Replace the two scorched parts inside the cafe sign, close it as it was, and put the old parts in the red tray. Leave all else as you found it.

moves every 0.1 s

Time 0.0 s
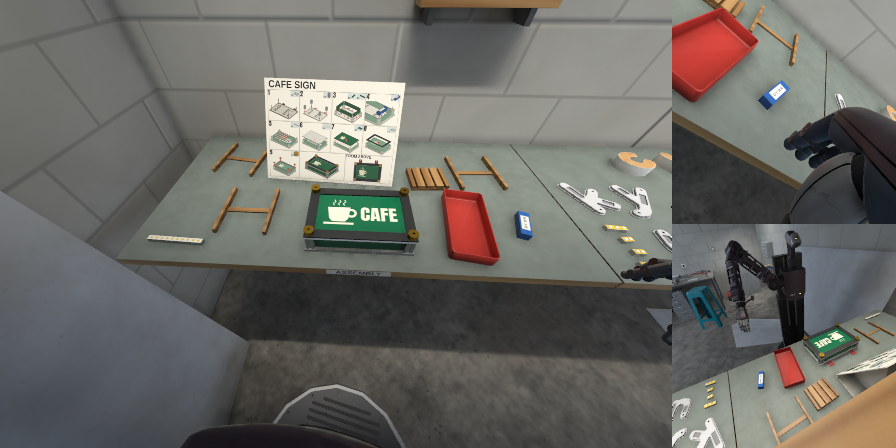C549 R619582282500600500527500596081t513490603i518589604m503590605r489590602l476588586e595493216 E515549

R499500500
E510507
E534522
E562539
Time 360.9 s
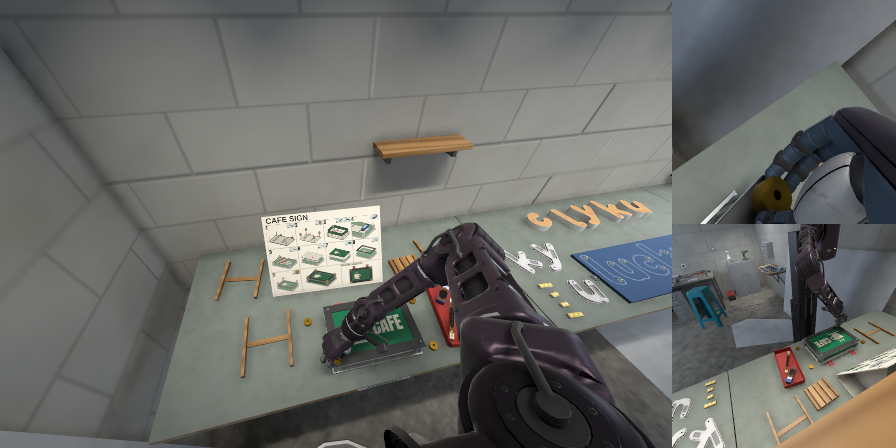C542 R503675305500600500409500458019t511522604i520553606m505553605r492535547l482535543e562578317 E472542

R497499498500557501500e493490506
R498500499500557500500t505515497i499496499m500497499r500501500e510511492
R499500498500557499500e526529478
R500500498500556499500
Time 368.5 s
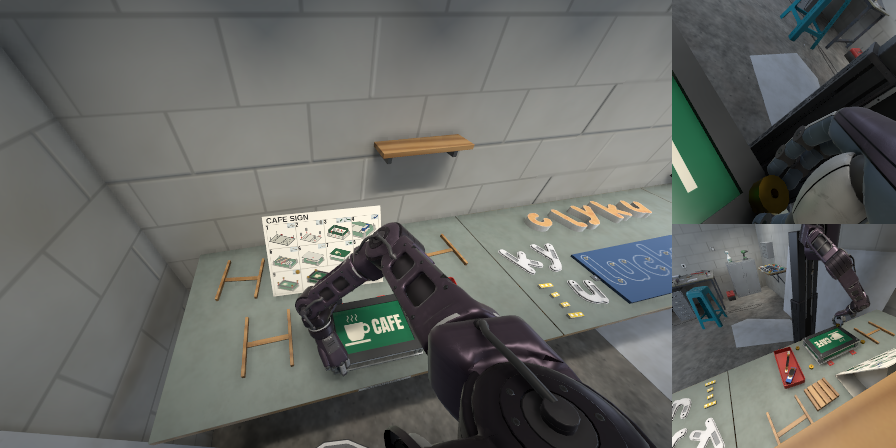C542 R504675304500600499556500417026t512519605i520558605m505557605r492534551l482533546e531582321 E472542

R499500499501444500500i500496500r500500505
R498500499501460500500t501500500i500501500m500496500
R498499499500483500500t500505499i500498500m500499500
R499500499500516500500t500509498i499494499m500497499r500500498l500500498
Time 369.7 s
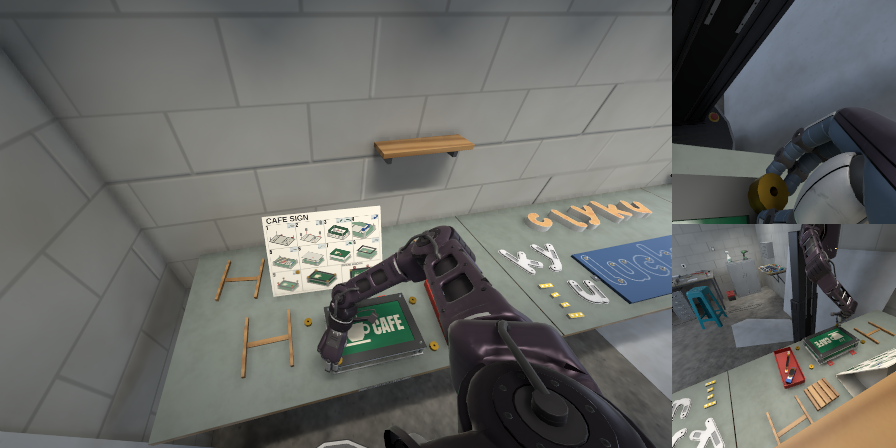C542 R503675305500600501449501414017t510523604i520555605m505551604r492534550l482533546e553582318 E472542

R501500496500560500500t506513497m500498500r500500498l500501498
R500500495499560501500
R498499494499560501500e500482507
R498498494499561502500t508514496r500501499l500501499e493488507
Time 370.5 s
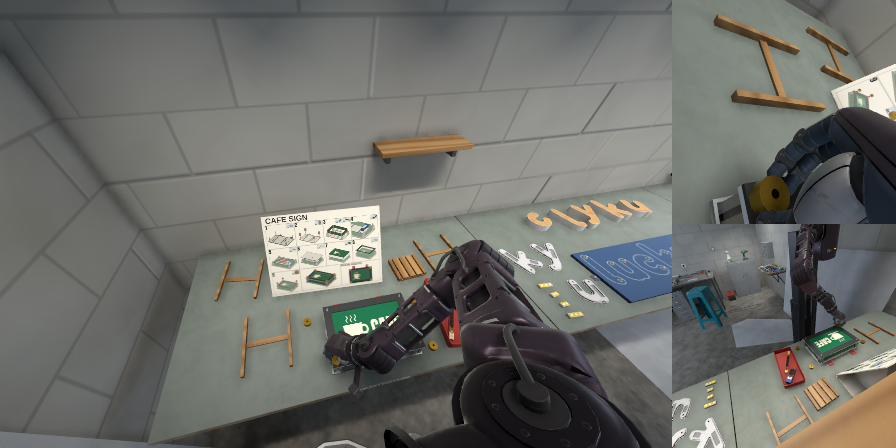C542 R503676305500600500424500565018t511523604i519555605m505552605r492535548l482535543e566585312 E472542

R497500495499557500500t507511498m500498499e492535483
R496500496500540500500t501503500i500498500m500499500r501500500e489525489
R496500496500519500500t499498500i500500499m500500499e493512495
R496500497500486500500t499496500i500502500m500502500e504493503
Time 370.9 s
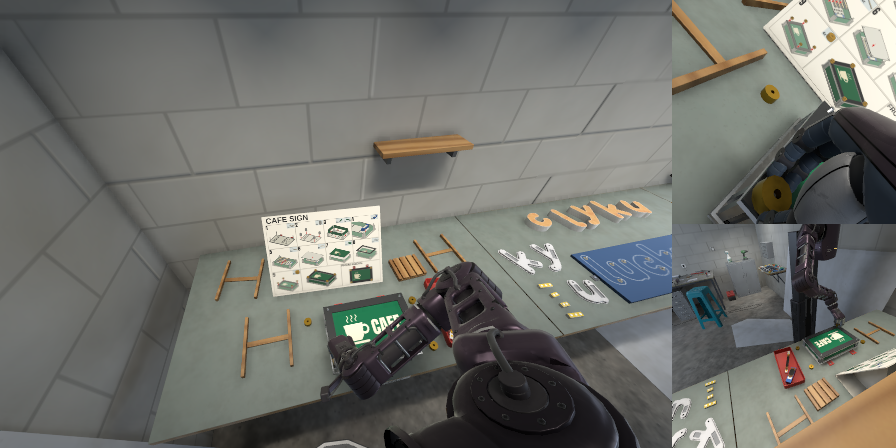C542 R504676305501600500462500593020t510522605i520555605m505554605r492535547l482535543e564595308 E472542

R497500497500458501500t500496500i500503500e513477509
R499500498500444500500i500502500
R501500499500442500500i500499500
R500499499500442500500
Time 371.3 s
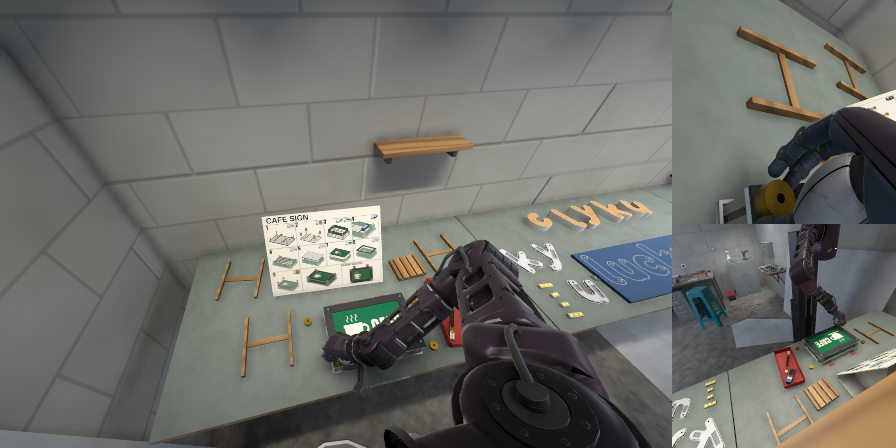C542 R503676305500600501407500536026t510518605i520557605m505556605r492535547l482535543e568584312 E472542

R500499499499442500500t501500500i499500500m500503500r500499502l500499502
R499499499499441500500i500501500r500498502l500498502
R499499499500441500500t502501500r500498503l500498502
R499499500500441500500i500501500r499500503l501499502e467493513
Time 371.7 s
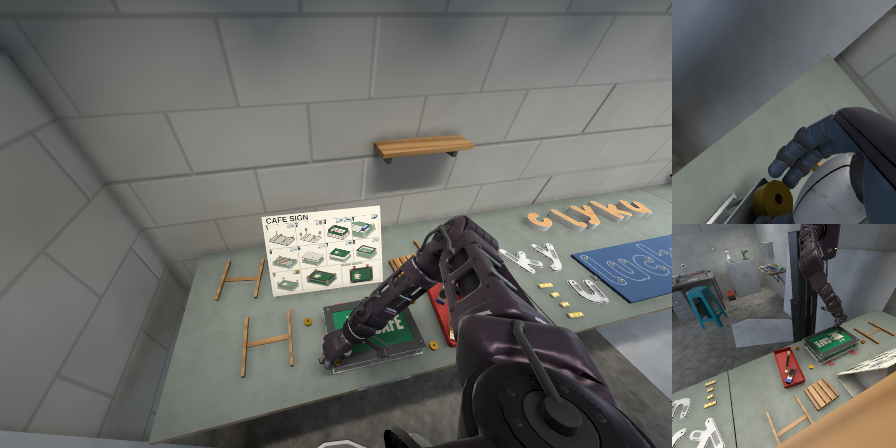C542 R503675304499600501411499454028t511518605i520557605m505558605r492533550l482533545e560576319 E472542

R499499500500441500500i500501500r499501503e471503507
R500500499500441499500e475512502
R500500499500442499500r500500501l500500501
R500500499500442499500e465512501
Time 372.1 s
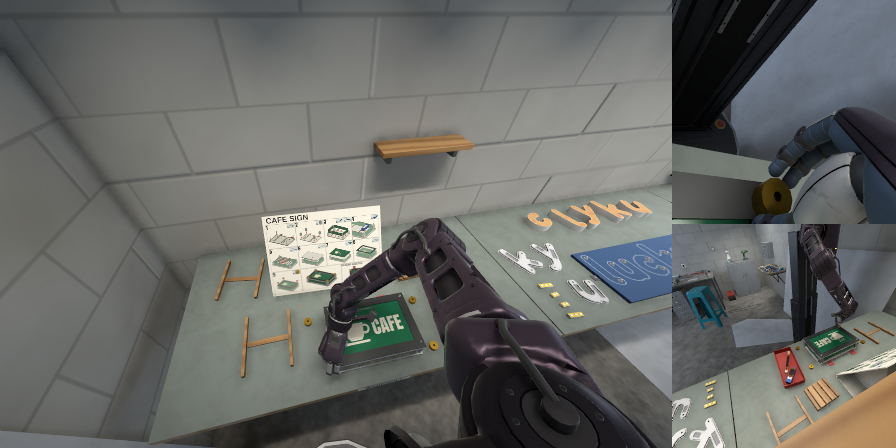C542 R504675304499600500476500403027t512518605i520558605m505559605r492534552l482533547e548579321 E472542

R498499500500441499500
R499500499501441499500r500500501l500500501e463509498
R498500499501441500500t501507500i500496501m501495500r500500503l500500503
R499500498500441500500
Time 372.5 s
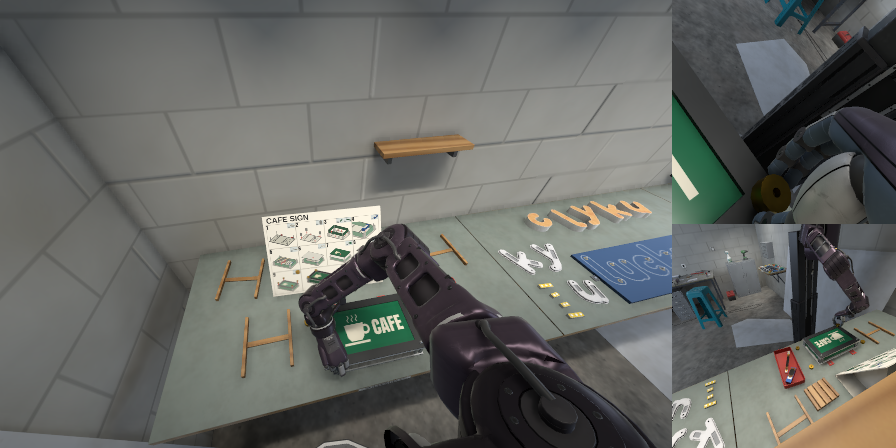C542 R504676305499600500558500418023t512521605i520557606m505556605r492534554l482533549e533582321 E472542

R499499499500444499500t501506500i500495500m500495500
R498499499500461499500t500501500i500499500m500497500
R499500498500478500500t499506498i500495499m500498499
R499500499500491500500t500511497i499492498m500495498r500500498l500500498
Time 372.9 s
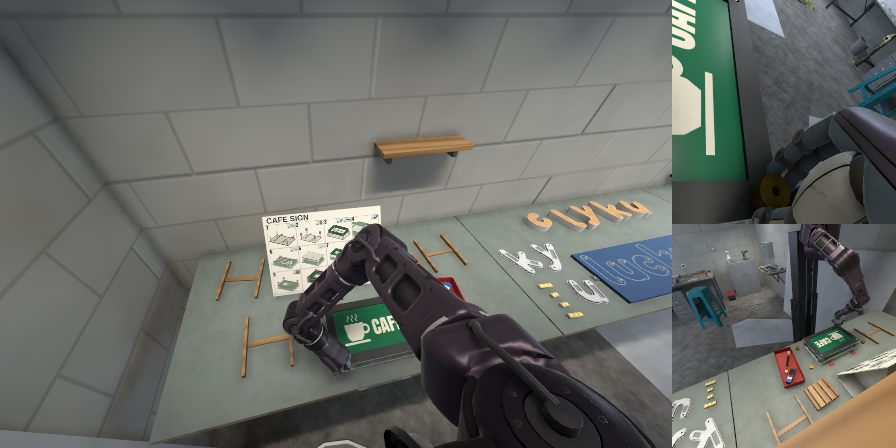C542 R504675305500600499590500456020t513522605i520556606m505554606r492534555l482533550e523581320 E472542

Rt500515495i499491497m500494497l501500498
R499500499501500500500t500514496r500500497
Rl501500498
R499499499r500500498
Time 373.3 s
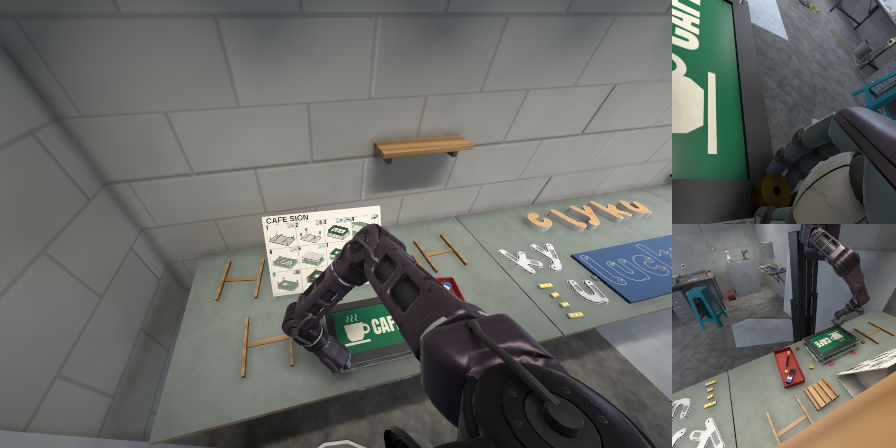C542 R504676305500600500590500456019t513523605i520556606m505554605r492534553l483533548e522581320 E472542

Rr500500498l500500498
hold
R500499500r500500498l500500498
hold
Rr500500498l500501498
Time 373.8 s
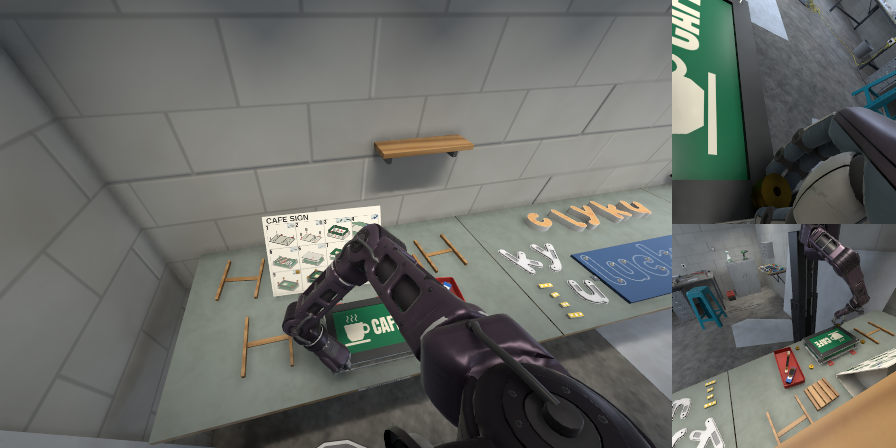C542 R504676305500600500590500456019t512523605i520556605m505554605r492534550l482533545e522581320 E472542

hold
hold
R500499499500523500500t502513497r500501499l500501499
R500499499500547500500
R500499499500558500500
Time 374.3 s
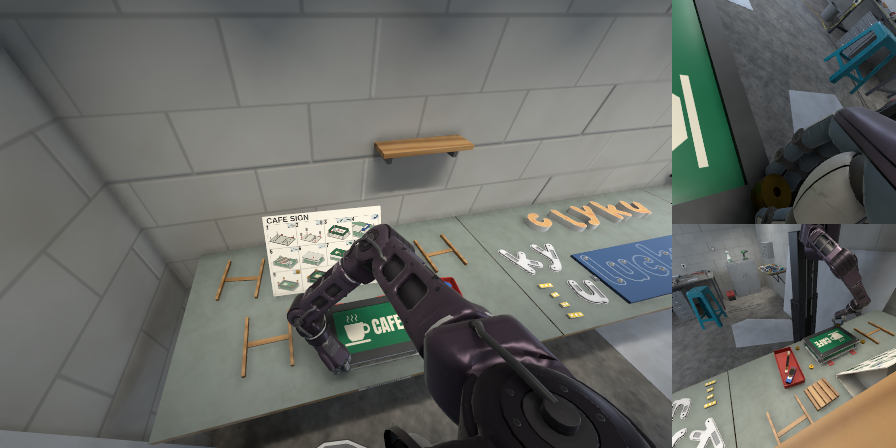C542 R504676305500600500571500430019t511523605i520555605m505554605r492534548l482535543e528582320 E472542

R500499499500558500500
R500499498500558500500t503513496r499501499
R500499498500559500500e545498497
R500499498500559501500
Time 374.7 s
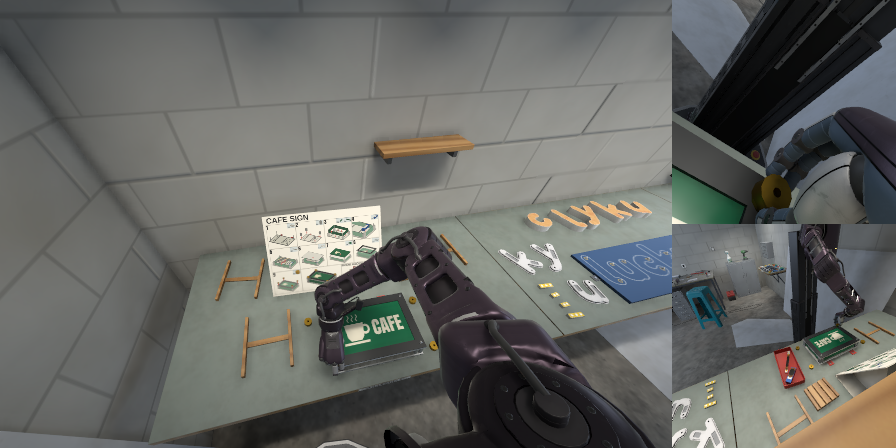C542 R504676305500600500505500400019t511523605i520555605m505554605r492535548l482535543e545583320 E472542

R500499498500559501500
R500499498500559500500
R500499498500558500500t504514496r500501499
R499499497500557500500
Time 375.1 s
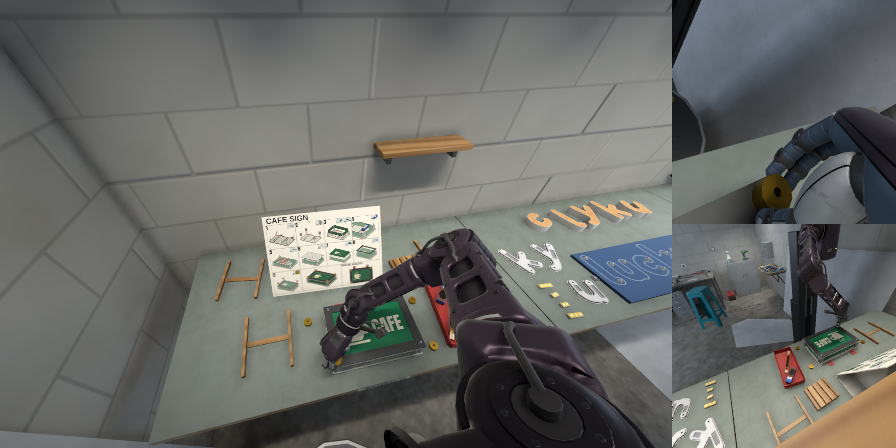C542 R504676305501600500421501439019t511523604i520555605m505554605r491535547l482535543e562581316 E472542

R497499496500555501500e493479511
R497498497500555502500e488488509
R498499498500557500500t506515496i499495499m500497499e505506496
R498499497500558500500e523525481
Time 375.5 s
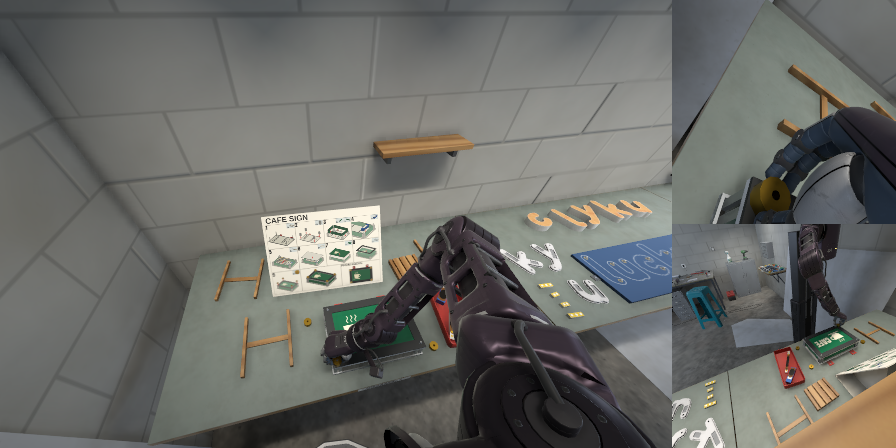C542 R503675305499600500400499505019t511521605i520553605m505552604r491536547l482535543e561577318 E472542

R499499497500558499500e528538471
R500499497500558499500
R500499497500557499500t504513497i499497499
R498500497501541500500t501504499i499497499m500498499
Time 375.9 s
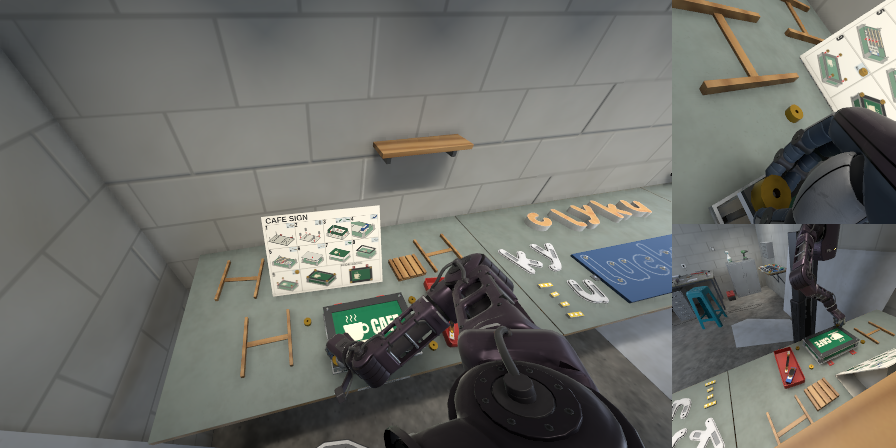C542 R504675305500600499446501584019t513523604i520555606m505554605r491536547l482535543e567592308 E472542

R498500497501521500500t499498500i500499500m500500499
R498499498500489500500t499495500i500502500m500502500e502493504
R498500498500460500500t500495500i500503500m500503500
R499500498500445500500e512468513
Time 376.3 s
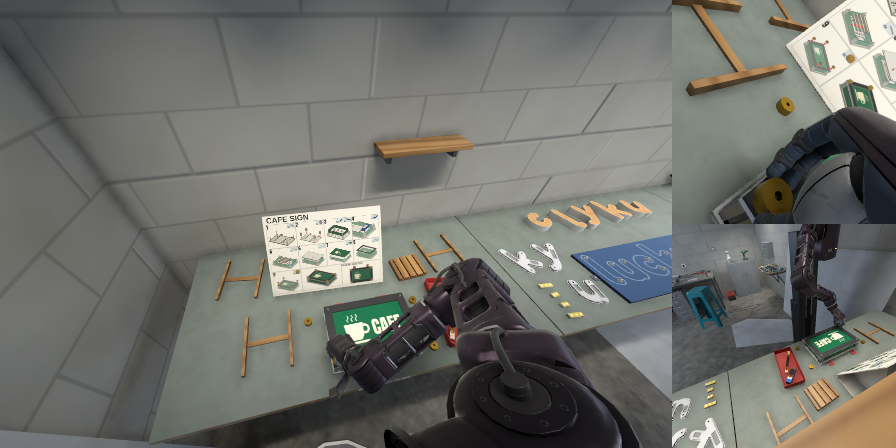C542 R504675305500600500439500579025t511519604i520556606m505556605r491536547l482535543e568591309 E472542

R500499498500441500500t500499500i500503500m500502500r500499501l500500501
R499499499500441500500t501501500m500502500l501498502
R499500499499441500500t501502500r500498505l500498504
R499499499499442500500r500499504l500499503
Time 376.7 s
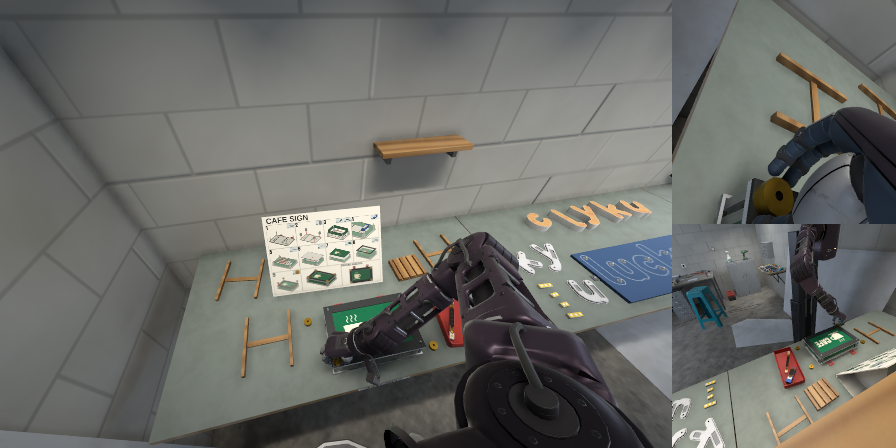C542 R504676305500600500400500507028t512518604i520559606m505559605r492535549l482533545e567580315 E472542

R499499499500443500500l500500502
R499499499500442500500r500501503l500500501e468492514
R499499499500441500500l500500501e471503508
R500500499500441499500t500501500r500500503l500500501e473511503
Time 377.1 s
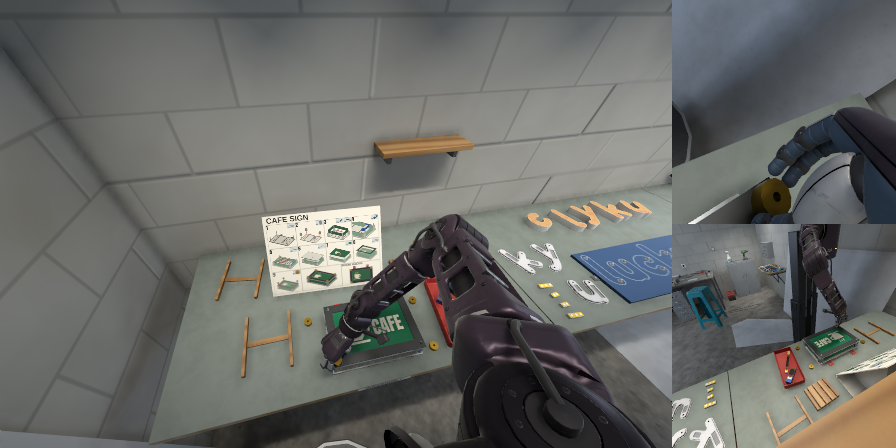C542 R504675304499600500428499431028t512519605i520559606m505559605r492535553l482533547e555576320 E472542

R500500499500441499500l501500501e471515501
R499500499500442499500l501500501
R499500499501441499500l501500501e460509501
R498500499501441500500l500500501
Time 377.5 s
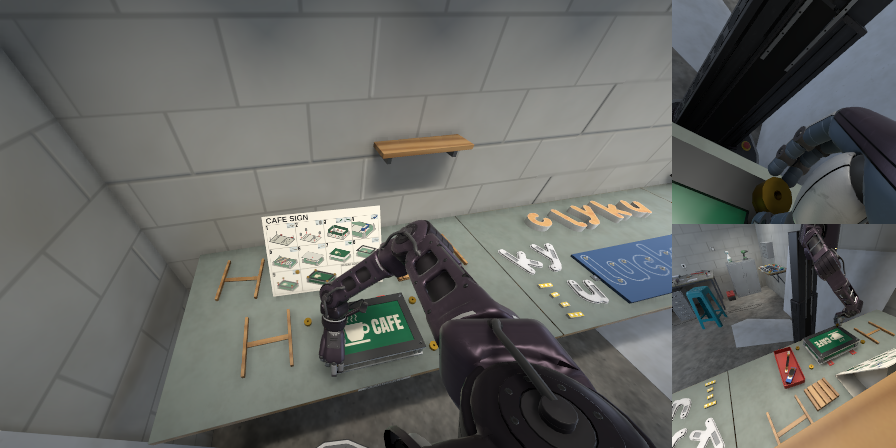C542 R504675305500600500505500400027t512519604i520559606m505559605r492534555l482533548e541581321 E472542

R498500499500442500500t500505500i500494500m500496500r500500501l500500502
R498500499500442499500
R498500499500443499500t500505500i500494500m500496500
R498500498500458500500t500501499i500498499m499500500
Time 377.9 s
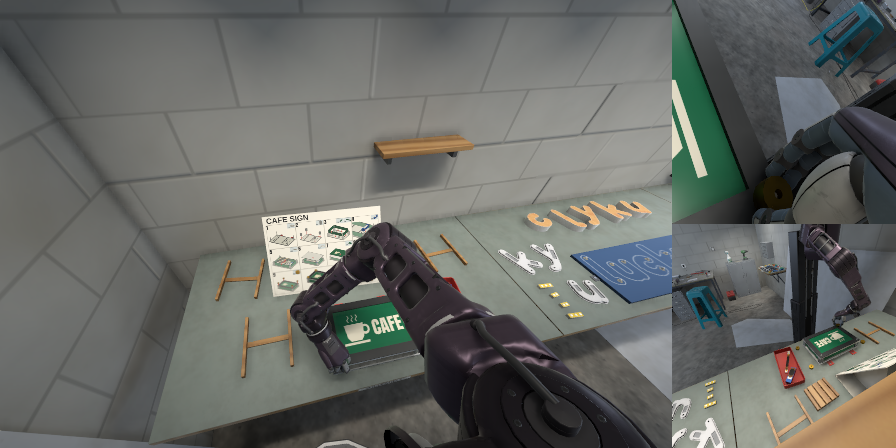C542 R504676305500600500577500437021t513522605i520555606m505556605r492534556l482533550e525581320 E472542

R499500498500479500500t500506498i499496498m500498499r500500499l500500499
R499500498501512500500t500510497i499494498m500496498r500500497l500500498
R499500498501540500500t500512497i499492498m500495498l501500498
R499499498500555500500l501500498
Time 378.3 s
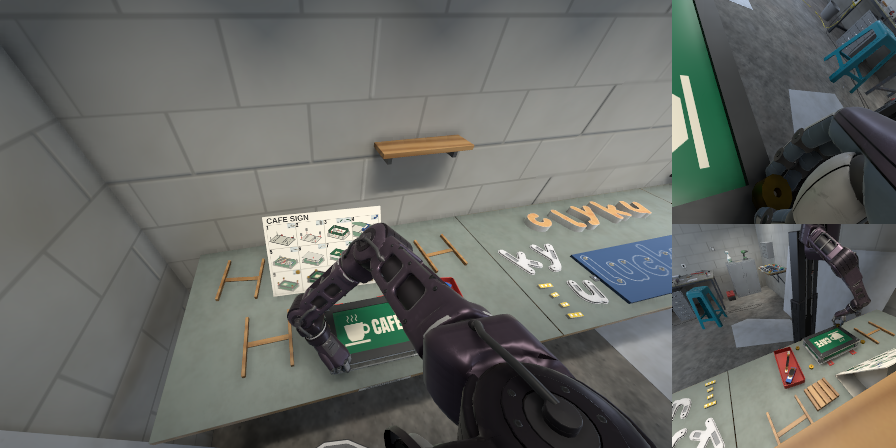C542 R504676305500600501571500430019t512523604i521555605m505555605r492534553l482533549e527582320 E472542

R500499498500558500500t502511497r500500498l501501498
R499499498500559500500r500500498
R499499498500559501500r500500498l500500498
R499499498500558501500
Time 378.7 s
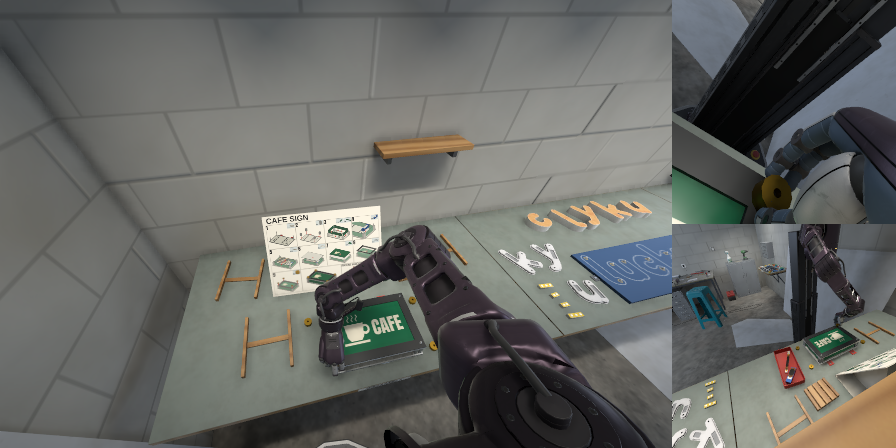C542 R504676305500600500494500400019t512523604i521554605m505555604r492534551l483534546e545583320 E472542

R499499498500558500500m500497499r500500498l500500498
R499499498500558500500
R499499498500558500500e532491494
R499500498500555501500i498494498r500501498l500501498
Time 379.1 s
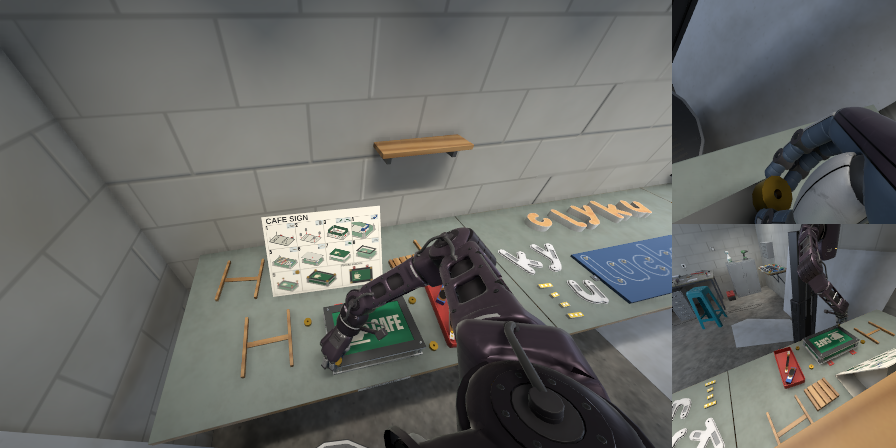C542 R504676305501600500420500440019t511523604i521554605m505555604r492534550l482534545e561580317 E472542

R498499498500552501500
R497498498500552501500e492488507
R497499499501553500500t505513497i499495499r500501499l500501499e504504497
R498500499501555499500e521523483
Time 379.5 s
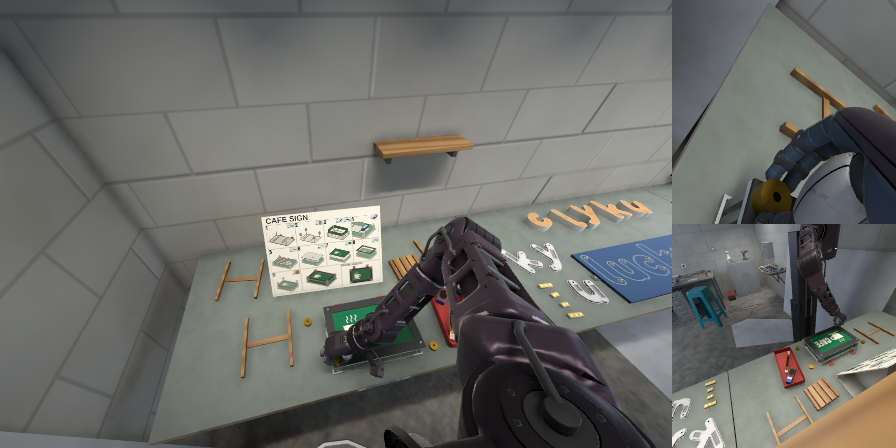C542 R503676304499600499401499514020t511521604i520552605m505554604r492535548l482535543e562577318 E472542

R499499499501557499500e525535474
R500499499500558499500
R499500499500556499500t504510498i499497499m500498500
R499500499501540500500t501503499i499497499m500498499
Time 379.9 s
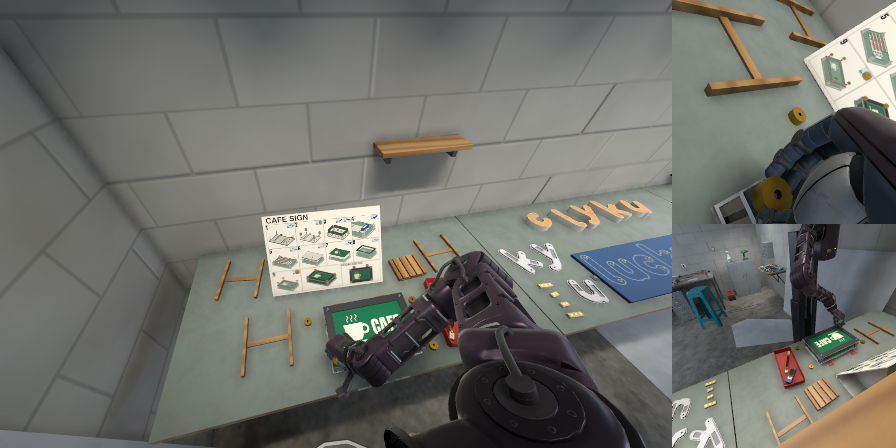C542 R504675305500600499444501583020t510523604i520554606m505556605r492536547l482535543e567591309 E472542

R499500499501522500500t500498500i500499499m500499499e491513495
R499500499500510500500t500496500i500502500m500501499
Rt500494500i500504500m500503500
Rt501492500i499510500m500508500r500499503l500499501
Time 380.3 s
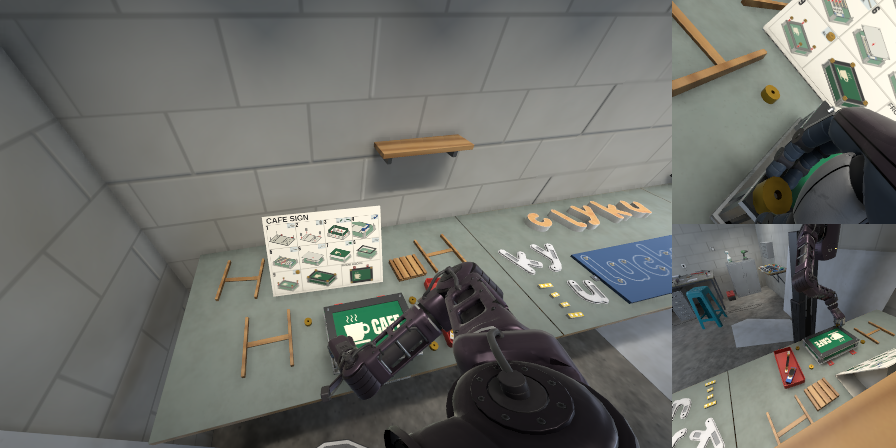C542 R504675305500600499463500593025t511519604i520556605m505557605r492536547l482535543e565595308 E472542

Rt501495500l501498505
Rt502498500i500505500m500504500l500499503
Rr500499505l500499505
R499501500
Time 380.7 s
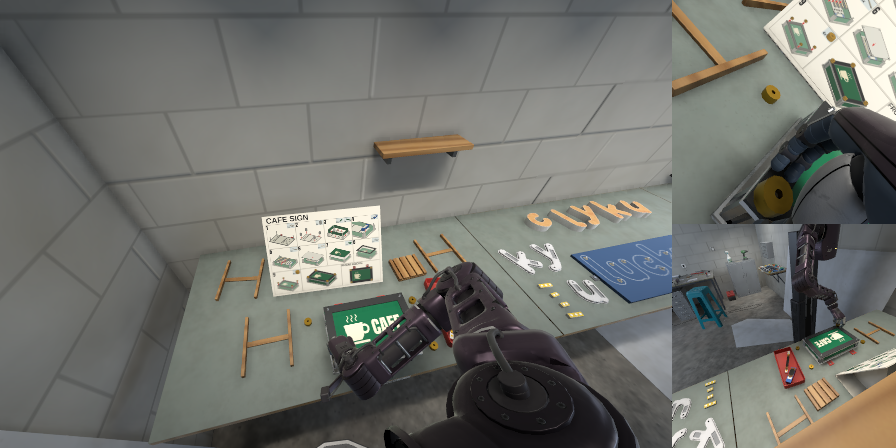C542 R504675305500600500462500593037t512515604i520564605m505564605r492534551l482534546e565595308 E472542

Rr500499504l501499503
Rl500500501
Rl500500501
Rl500500501
hold
R499499499
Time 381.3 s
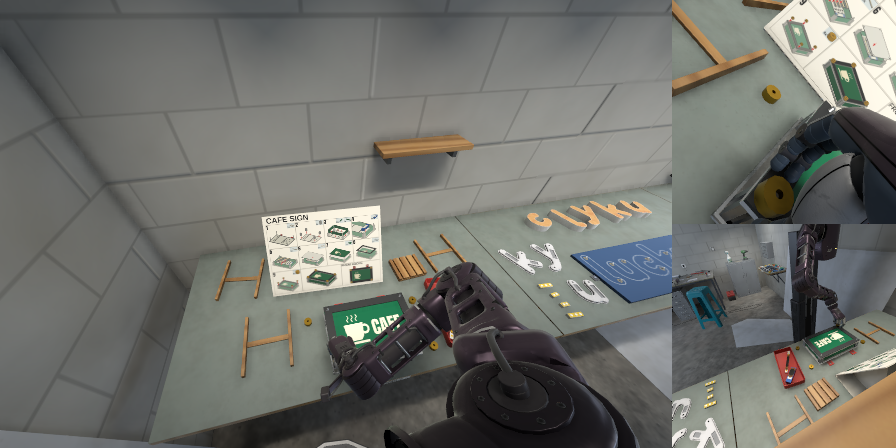C542 R504676305500600500462500593036t513515604i520564605m505564605r492533555l482533550e564595308 E472542

R499497499
R500493500
R501488500
R508485502t500499501i500501500m500501501
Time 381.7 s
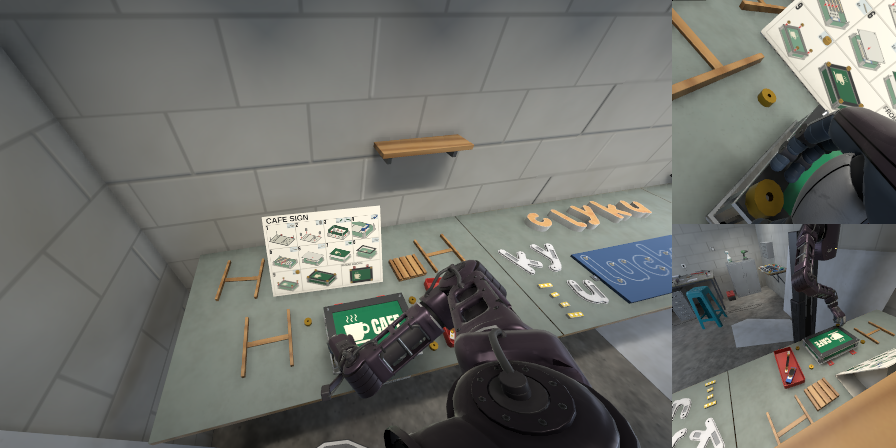C542 R505672305500600499462500593036t513515604i520564605m505564605r492533555l482533550e566594308 E472542

R519483504
R533485506t500499500
R546490509e540471490
R555495511e543467485
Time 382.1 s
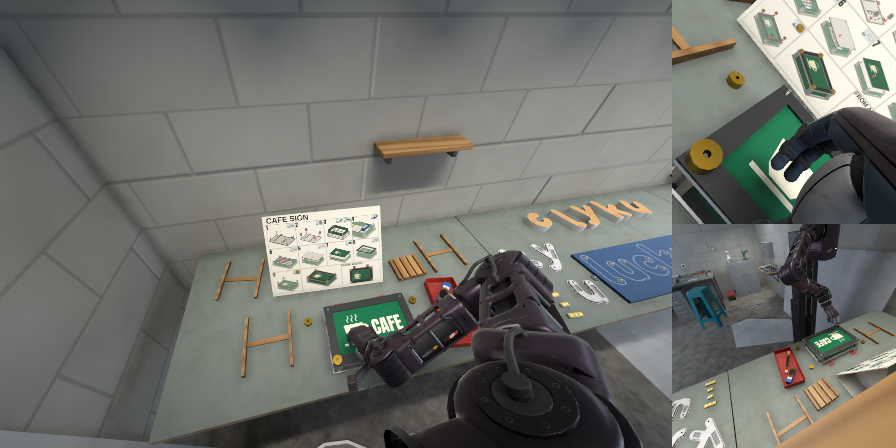C542 R520667308500600500462500593038t513514605i520565605m505565606r492533555l482533550e578584306 E472542

R558497511e542467480
R558499511e537469477
R559500512e532471476
R559499512e527472477
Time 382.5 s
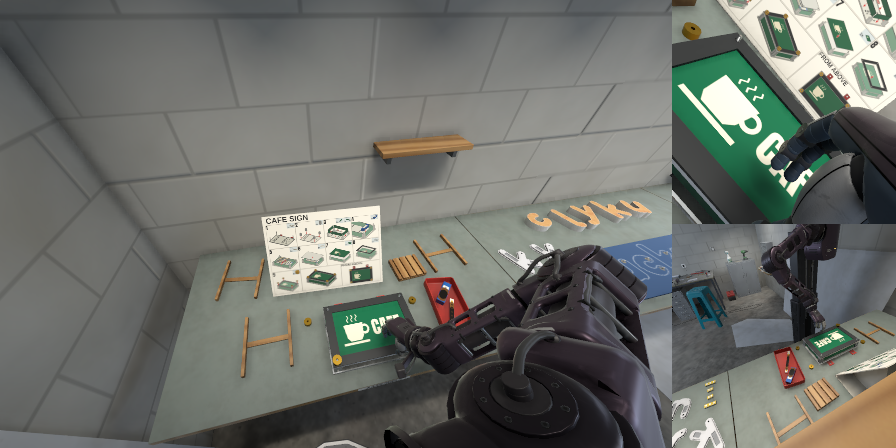C542 R542667313500600500462500593039t513514604i520565605m505565606r492533555l482533550e594571297 E472542

R559499512
R557503511
R552510511
R545520509
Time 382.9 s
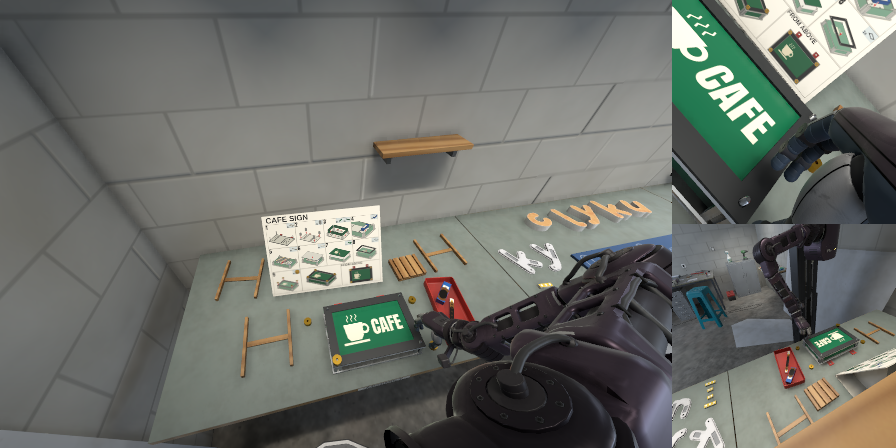C542 R569669318500600500462500593039t512514604i520565605m505565606r492533555l482533550e601563290 E472542

R535532507
R523536505
R513529504
R506517502
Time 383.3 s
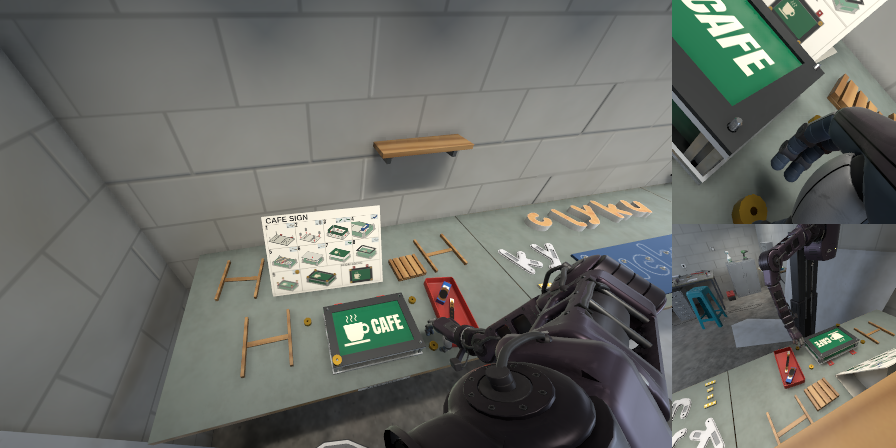C542 R579682320499600499462500592039t512514604i520565605m505565606r492533555l482533550e597572292 E472542

R502507500
hold
hold
hold
R499504500
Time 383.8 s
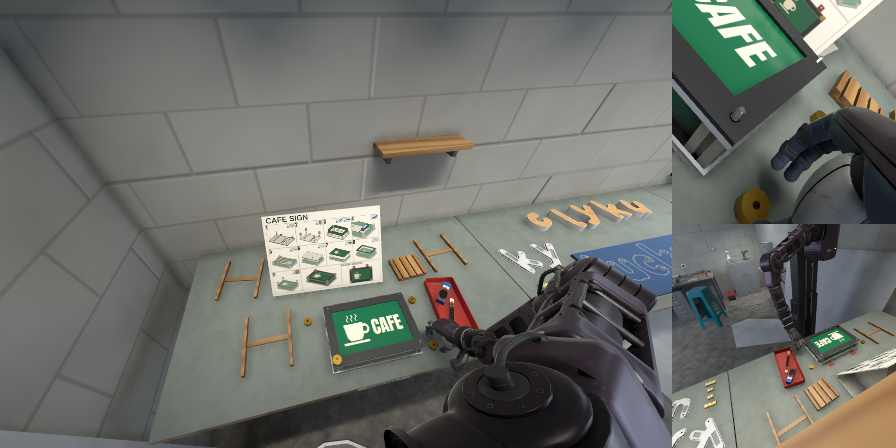C542 R579683320500600500462500593039t513514604i520565605m505565606r492533555l482533550e596574293 E472542

R499509499
R499514499
R498516499
R499512499
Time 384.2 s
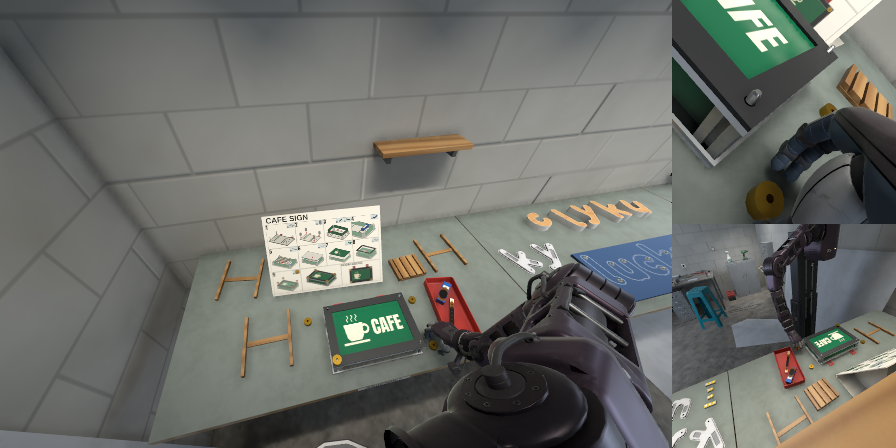C542 R579689320500600500462500593039t512514604i520565605m505565606r492533555l482533550e593579294 E472542

R499507499
hold
hold
hold
Rt500505500i500495500m500494500
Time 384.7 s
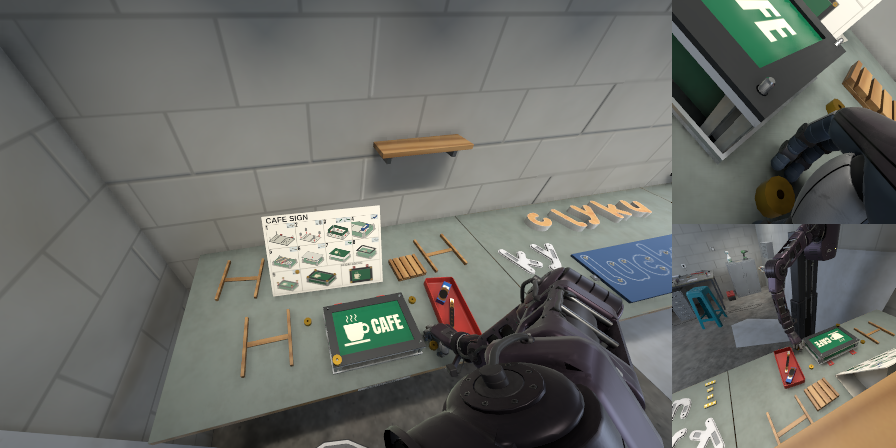C542 R579691320500600500462500593039t513514604i520565605m505565606r492533555l482533550e592581294 E472542

hold
Rt500505500i500495500m500494500
Rt500504500i500494500m500494500
Rt500504500i500494500m500494500
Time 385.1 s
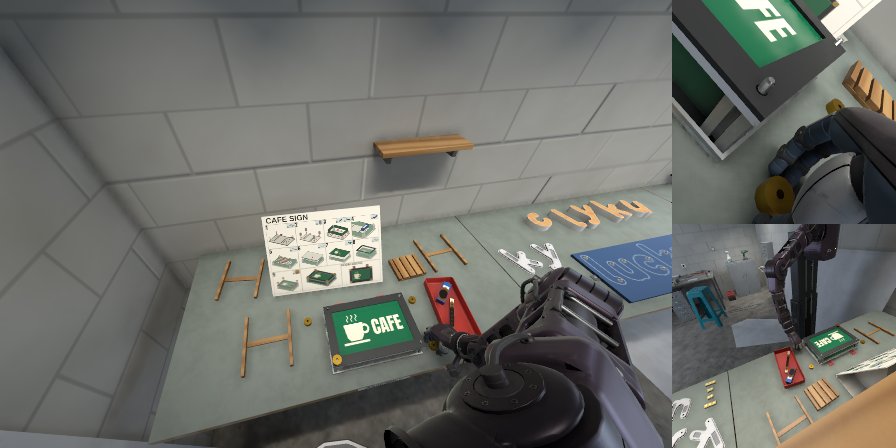C542 R579691320500600500462500593028t513518604i520560605m505558606r492533555l482533550e592581294 E472542

Rt500504500i500494500m500494500
Rt500504500i500494500
Rt500499500i500494500m500499499
Rt500503499i500498499m500497498
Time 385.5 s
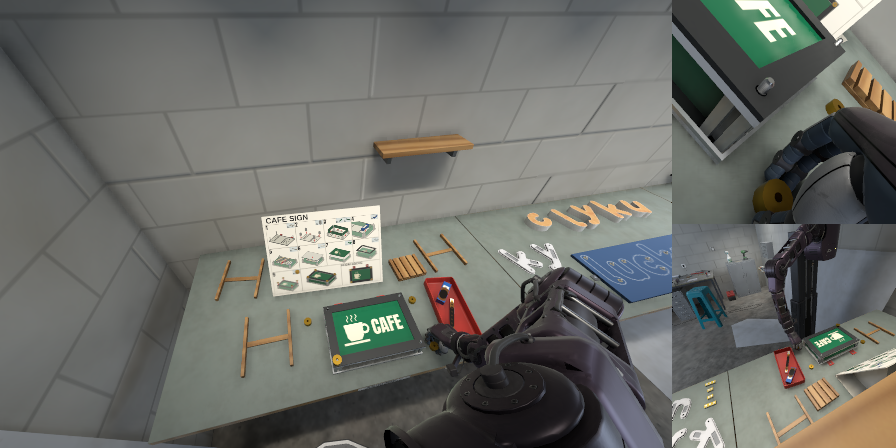C542 R579691320500600500462500593021t513520605i520553606m505554606r492533555l482533550e593581294 E472542

R499500500t501510498i499497499m500494498r500500499l500500499
Rt501514497i499497498m500494498r500500497l501500498
hold
Ri499495499m500494498l501500498
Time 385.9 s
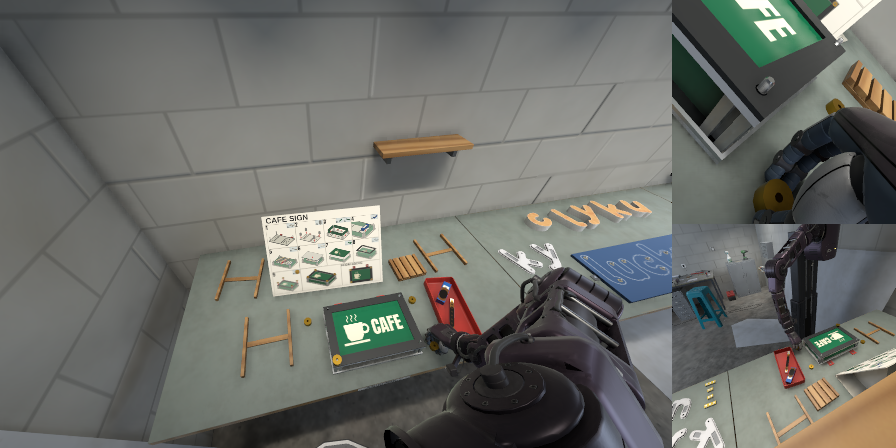C542 R579691320500600500462500593020t513521605i520552605m505553606r492533553l482533549e592581294 E472542

Ri499495499r500500498l500500498
Rr500500498
hold
Rr500500498l500500498
R499498500
